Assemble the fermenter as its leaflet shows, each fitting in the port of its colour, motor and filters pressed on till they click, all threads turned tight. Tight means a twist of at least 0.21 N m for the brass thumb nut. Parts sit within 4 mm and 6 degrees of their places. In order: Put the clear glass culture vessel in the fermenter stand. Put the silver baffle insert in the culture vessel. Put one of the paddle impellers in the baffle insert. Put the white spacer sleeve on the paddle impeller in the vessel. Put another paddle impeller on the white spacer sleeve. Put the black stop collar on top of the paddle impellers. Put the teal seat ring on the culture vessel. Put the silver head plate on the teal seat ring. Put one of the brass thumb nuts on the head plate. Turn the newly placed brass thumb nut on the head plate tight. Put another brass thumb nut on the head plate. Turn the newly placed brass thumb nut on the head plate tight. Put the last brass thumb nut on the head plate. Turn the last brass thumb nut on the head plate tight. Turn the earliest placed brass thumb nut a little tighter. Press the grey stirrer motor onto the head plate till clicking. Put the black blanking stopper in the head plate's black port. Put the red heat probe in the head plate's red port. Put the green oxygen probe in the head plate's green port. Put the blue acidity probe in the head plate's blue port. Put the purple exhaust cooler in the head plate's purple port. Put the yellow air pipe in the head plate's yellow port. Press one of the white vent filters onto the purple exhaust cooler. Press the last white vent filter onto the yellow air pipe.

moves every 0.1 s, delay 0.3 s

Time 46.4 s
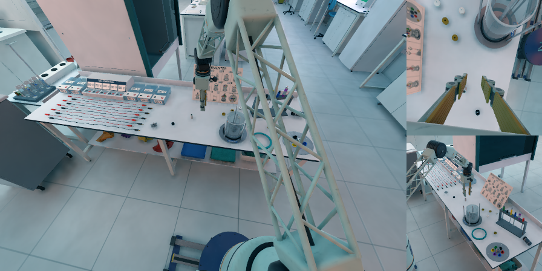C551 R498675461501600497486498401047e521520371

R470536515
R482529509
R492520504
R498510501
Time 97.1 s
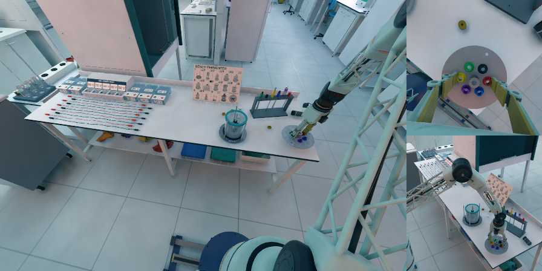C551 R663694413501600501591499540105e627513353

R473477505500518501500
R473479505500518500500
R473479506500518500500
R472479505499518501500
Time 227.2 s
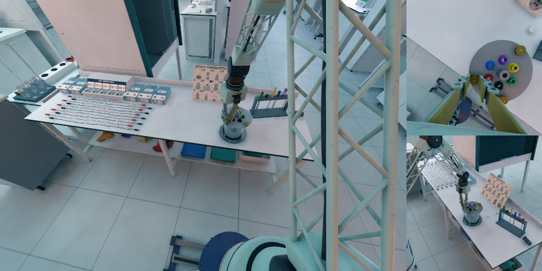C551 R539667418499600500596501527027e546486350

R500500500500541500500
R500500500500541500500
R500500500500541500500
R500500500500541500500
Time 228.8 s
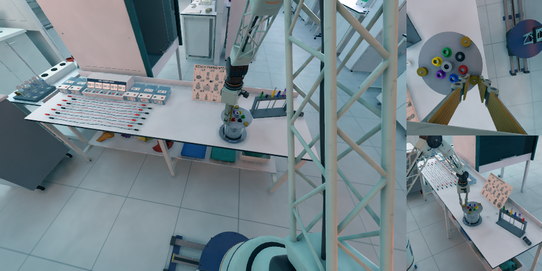C551 R539667418501600500447500415027e545486350

R501500500500535500500
R500500500501519500500
hold
hold
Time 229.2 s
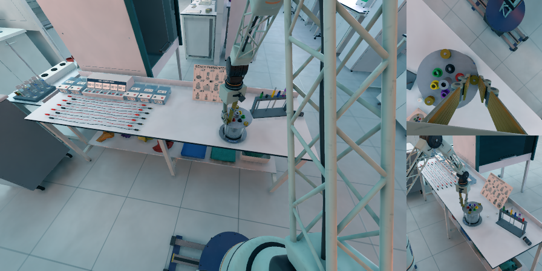C551 R539667418501600499408500460027e545486350

R501499500500482500511
R501499500500465500500
R500498500500457500500
R500498500500457500500
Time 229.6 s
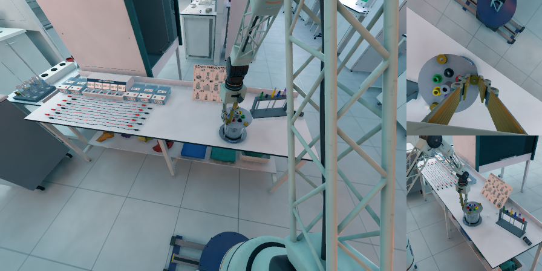C551 R539667418501600500405501468027e545486350

R500498500500458499500
R500498500500459499500
R499498500500459500500
R500499500500459500500
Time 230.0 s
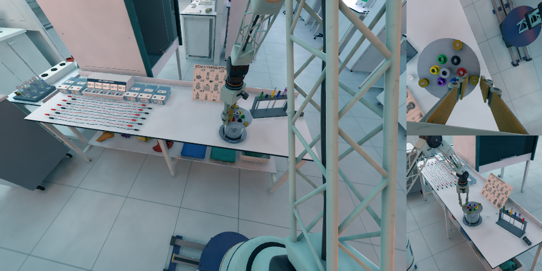C551 R539666418500600501441501419038e545485350

R501499500500459500500
R500500501499459500500
R500500501499459500500
R500501500500459500500
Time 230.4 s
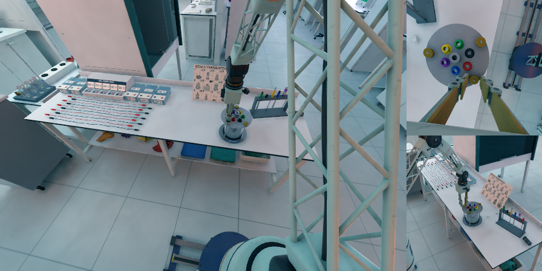C551 R539665418501600501497501400038e545485349

R500500499500459500500
R500499499500459500500
R500500501500459500500
R500500500500459500500
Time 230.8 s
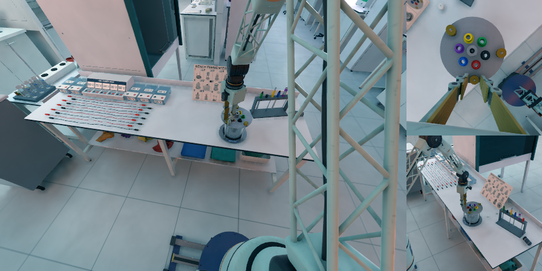C551 R539666418500600501554501416038e546485349

R500500500500459500500
R500500500500460500500
R500500500500460500500
R500500500500459500500
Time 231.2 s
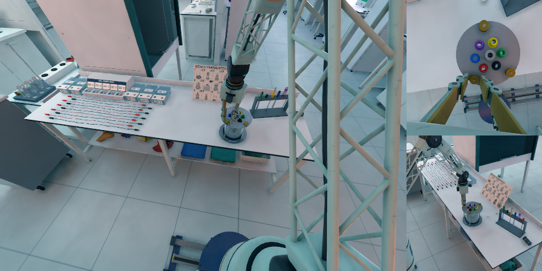C551 R539665418500600501592501462038e546485349

R500500500500458500500
R500500500500459500500
R500500500500459500500
R500500500500459500500
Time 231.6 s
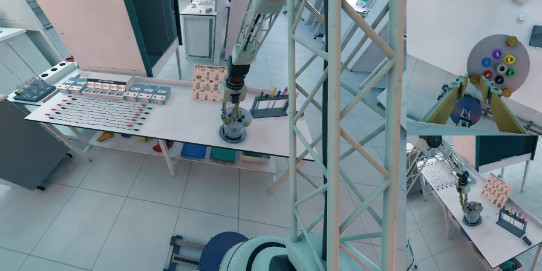C551 R539665418499600500598501520038e546485349

R500500500500458500500
R500500500500457500500
R500500500500457500500
R500500500500458500500
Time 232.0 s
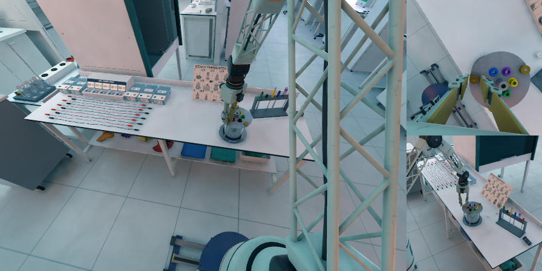C551 R539665418499600500569501572038e546485349

R500500500500458500500
R500500500500457500500
R500500500500457500500
R500501500500457500500
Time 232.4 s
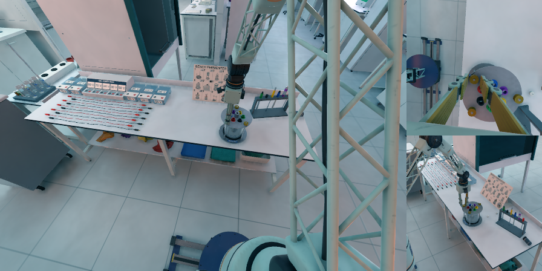C551 R539665418499600499513501599038e546485350

R500502500500457500500
R500502500500458500500
R500502500500458500500
R500502500500458500500
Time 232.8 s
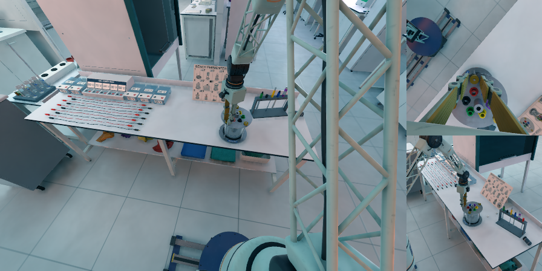C551 R539666418500600499452501588038e546486350

R500502500500457500500
R500502500500458500473
R500501500500482500500
R500501500500516500500
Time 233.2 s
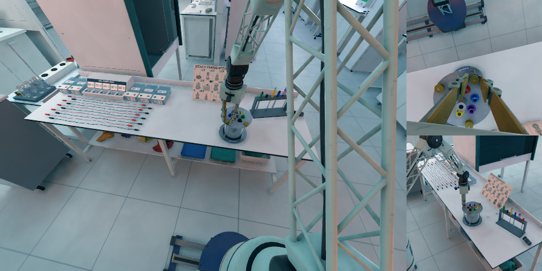C551 R539666418500600499410501544038e545486350

R500500500500538500500
R500500500501543500500
R500500500501543500500
R500500500500543500500
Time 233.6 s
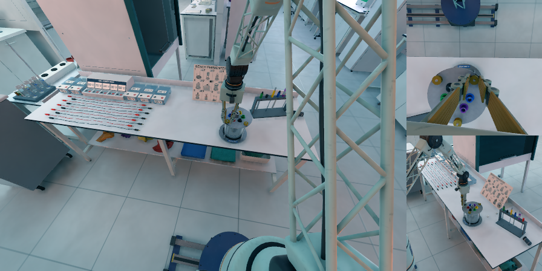C551 R539667418501600499407501535027e545486351

R500500500500543500500
R500500500500543500500
R500500500500543500500
R500500500500543500500
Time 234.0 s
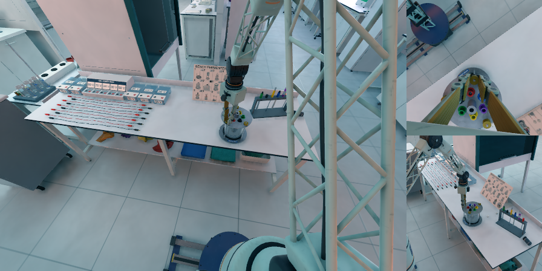C551 R539667418500600499445501584027e545486350

R500500500500543500500
R500500500500543500500
R500500500500543500500
R500500500500542500500
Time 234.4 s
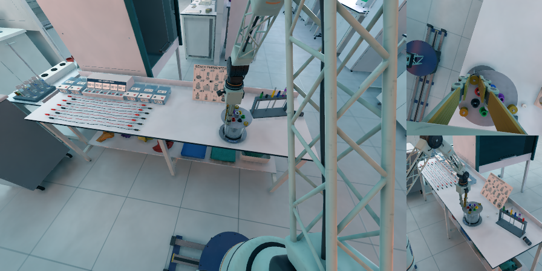C551 R539667418500600499505501600027e546486350

R500500500500542500500
R500500500500542500500
R500500500500542500500
R500500500500541500500
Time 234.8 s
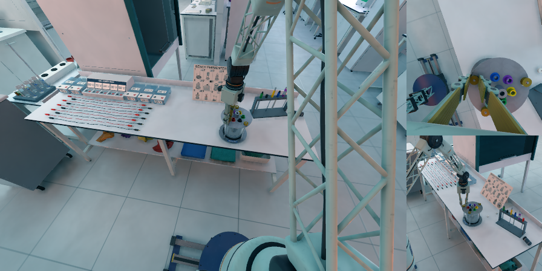C551 R539667418499600500563501578027e546486350

R500500500500541500500
R500500500500541500500
R500500500500541500500
R500500500500541500500
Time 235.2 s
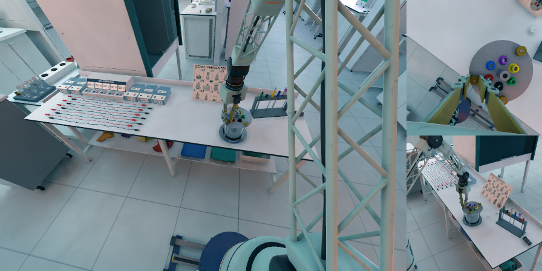C551 R539667418499600500596501528027e546486350

R500500500500541500500
R500500500500541500500
R500500500500541500500
R500500500500541500500
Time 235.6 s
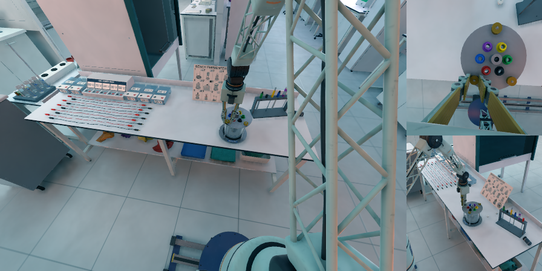C551 R539667418500600500595501469027e546486350

R500500500500541500500
R500500500500541500500
R500500500500541500500
R500500500500541500500
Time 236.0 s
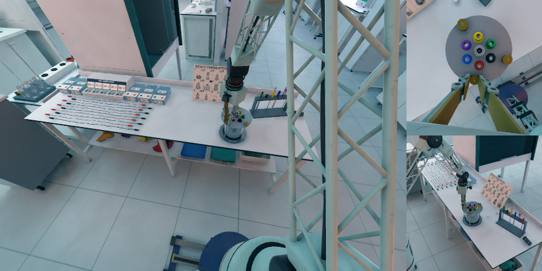C551 R539667418500600501561501420027e546486350

R500500500500541500500
R500500500500541500500
R501500500500541500500
R501500500500541500500
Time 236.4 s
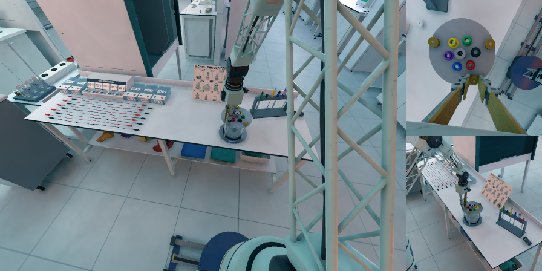C551 R539667418500600501505500400027e545486350

R500500500500541500500
R500500500500541500500
R500500500500542500500
R501500500500542500500
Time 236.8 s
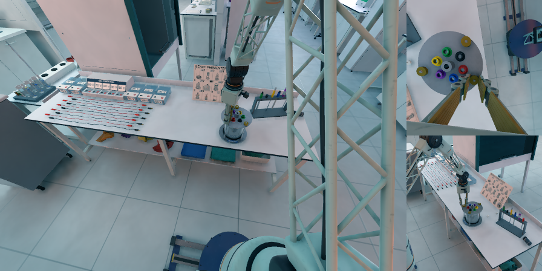C551 R539667418501600500448500415027e545486350

R501500500500534500500
R500500500500518500500
hold
hold
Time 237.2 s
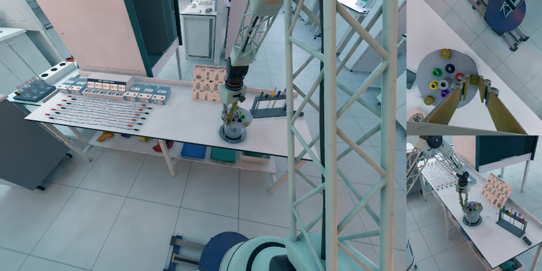C551 R539667418500600500409500460027e545486350

R501500500500483500511
R501499500500466500500
R500498500500458500500
R500498500500457500500
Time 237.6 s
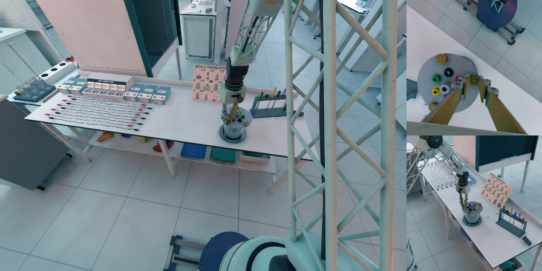C551 R539667418500600500406500466027e545486350

R500498500500458500500
R500498500500459500500
R500498500500459500500
R500499500500459500500
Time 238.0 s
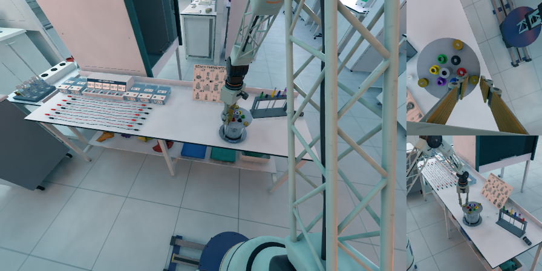C551 R539666418501600500442500419038e545486350

R500499500500459500500
R500499500500459500500
R500500500500459500500
R500501500500459500500
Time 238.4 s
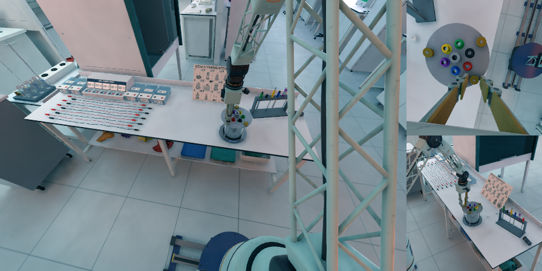C551 R539666418500600500498500400038e545485349

R500500500500460500500
R500499500500460500500
R500500500500459500500
R500501500500459500500
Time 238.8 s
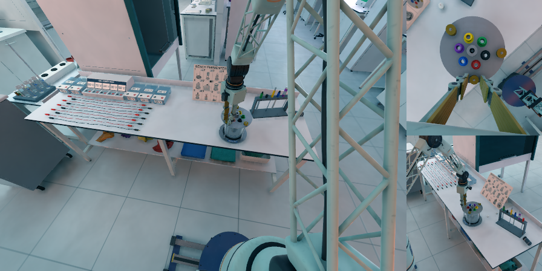C551 R539666418500600501555501416038e546485349

R500500500500459500500
R500500500500459500500
R500500500500459500500
R500500500500459500500
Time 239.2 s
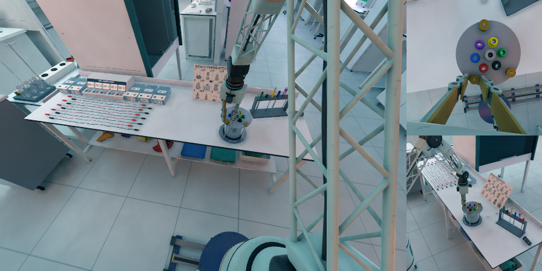C551 R539666418500600501592501462038e546485349

R500500500500460500500
R500500500500460500500
R500500500500459500500
R500500500500458500500
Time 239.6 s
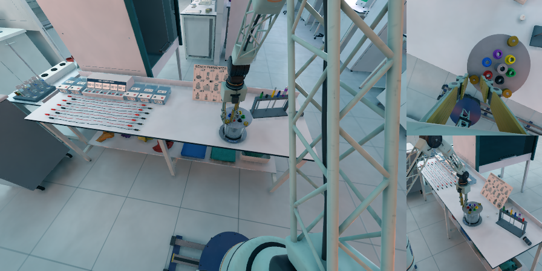C551 R539666418499600500598501521038e546485349

R500500500500458500500
R500500500500458500500
R500500500500458500500
R500500500500457500500
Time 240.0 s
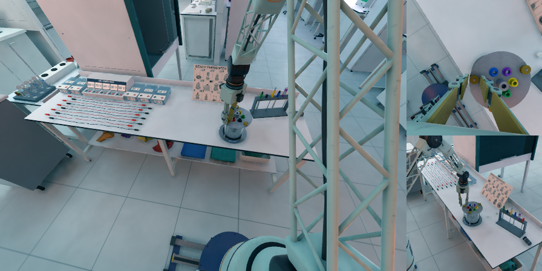C551 R539666418499600500569501573038e546485350

R500500500500457500500
R500500500500458500500
R500500500500458500500
R500501500500457500500
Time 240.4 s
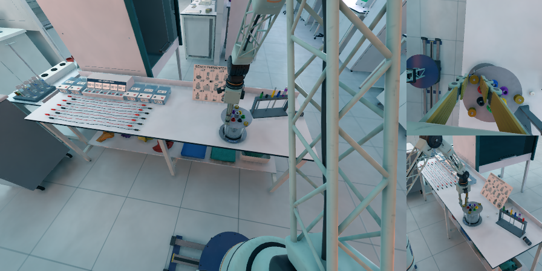C551 R539666418499600499513501599038e546486350

R500501500500457500500
R500502500500458500500
R500502500500458500500
R500502500500458500500
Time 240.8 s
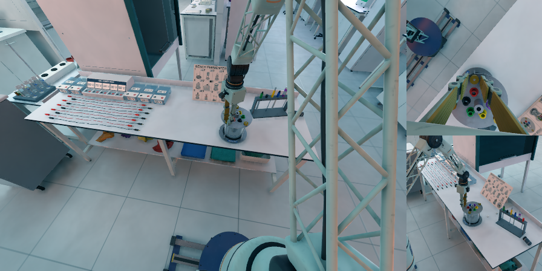C551 R539666418500600499453501588038e546486350

R500502500500458500500
R500502500500458500473
R500501500500482500500
R500500500500515500500
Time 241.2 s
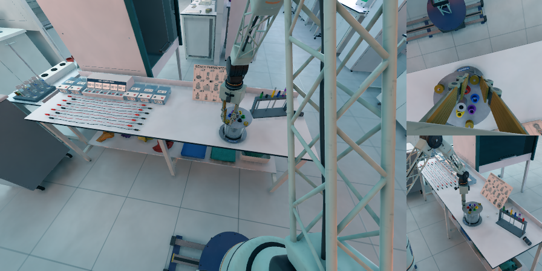C551 R539667418501600499410501545038e545486350

R500500500500537500500
R500501500500543500500
R500500500500544500500
R500500500500544500500
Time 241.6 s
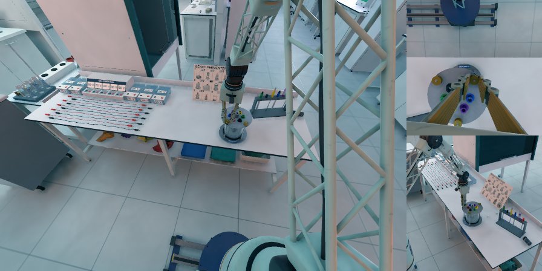C551 R539667418501600499407501536027e545487351

R500500500500543500500
R500501500500542500500
R500501500500542500500
R500501500500542500500
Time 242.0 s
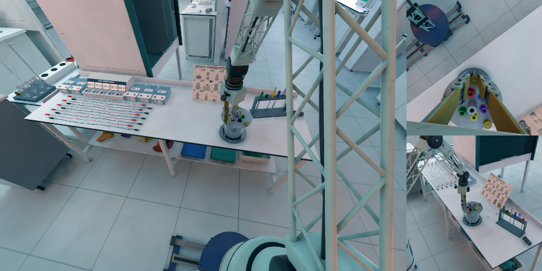C551 R539667418500600499447501584027e545487351

R500501500500542500500
R500501500500541500500
R500501500500541500500
R500501500500542500500
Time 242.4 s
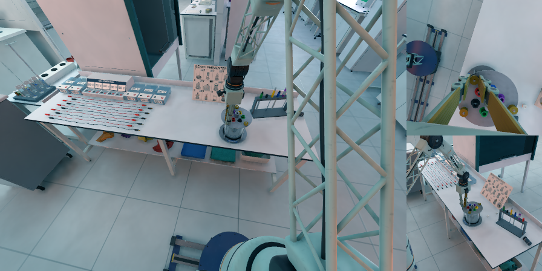C551 R539667418500600499505501600027e546487351

R500501500500542500500
R500501500500542500500
R500501500500542500500
R500501500500542500500
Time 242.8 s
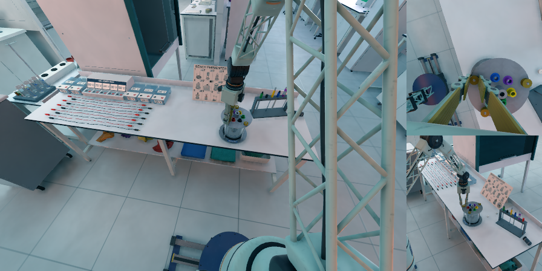C551 R539667418499600500561501579027e546486351

R500501500500541500500
R500501500500541500500
R500501500500542500500
R500501500500542500500
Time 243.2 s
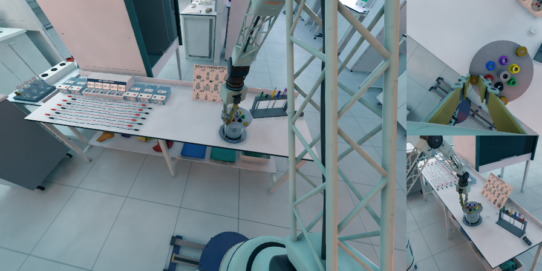C551 R539667418499600500596501529027e546486350

R500501500500542500500
R500501500500541500500
R500501500500541500500
R500501500500542500500
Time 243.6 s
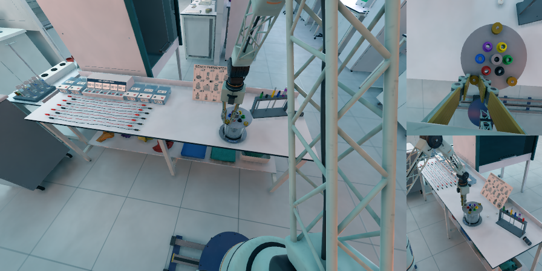C551 R539667418499600501595501469027e546486350

R500501500500542500500
R500501500500542500500
R500501500500542500500
R500501500500542500500
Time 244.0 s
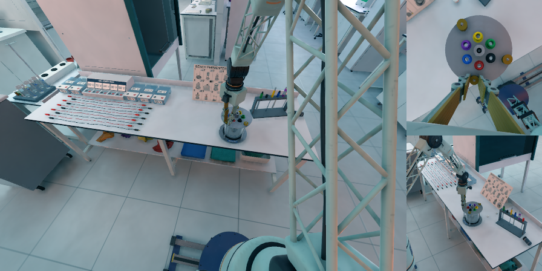C551 R539667418500600501560501420027e546486350

R500501500500541500500
R501501500500541500500
R501501500500542500500
R501501500500539500500
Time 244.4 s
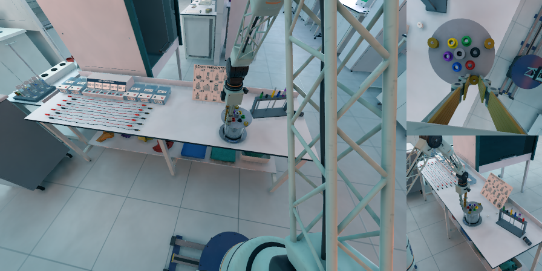C551 R539667418501600501503501400027e545486350

R500501500500525500500
hold
hold
hold
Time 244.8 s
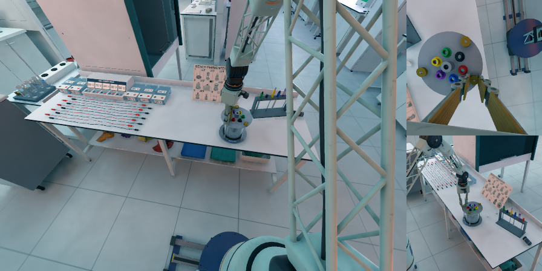C551 R539667418501600501448501414027e545486350

R501500500500483500511
R501499500500465500500
R501498500500457500500
R500498500500457500500
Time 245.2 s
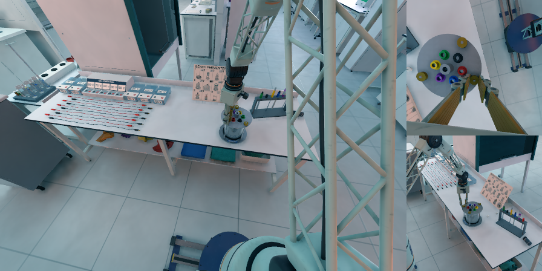C551 R539667418501600501447501415027e545486350

R500498501500459500500
R500498501500459500500
R500498500500459500500
R500499500500460500500
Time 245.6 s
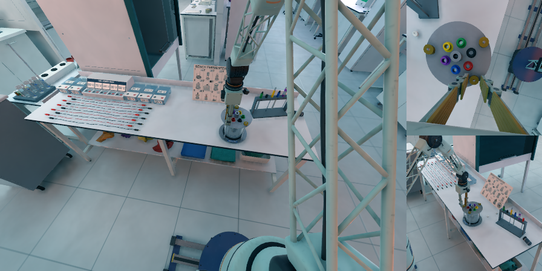C551 R539667418500600501504501400038e545486350

R500500500500460500500
R500501500500460500500
R500502500500460500500
R500502500500459500500
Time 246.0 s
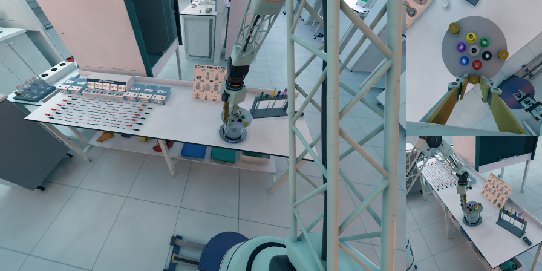C551 R539666418500600501560501420038e546485349

R500502500500459500500
R500501500500459500500
R500502500500459500473
R500502500500478500500
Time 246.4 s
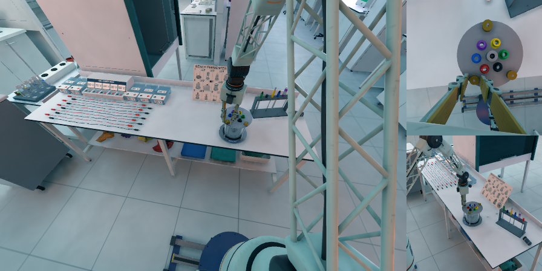C551 R539667418499600501594501467038e546486350

R500501500500508500500
R500500500500529499500
R500500500500536499500
R500500500500528500500
